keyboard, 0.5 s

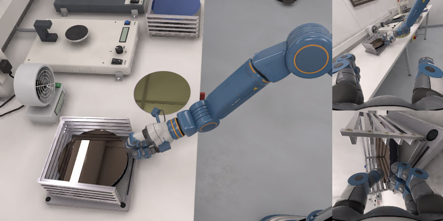R -130 766 413, -92 32 -24, 31 95 8, 11, tips 0 -18 116, 15 16 117, -15 16 117. L 173 598 52, -55 23 80, 83 28 49, 115, tips 0 72 116, 15 -71 117, -15 -71 117. Camera 842, -4 82 57, 100 5 0

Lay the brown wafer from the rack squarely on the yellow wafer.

R> a19 r1 s5 k1 j2 x1
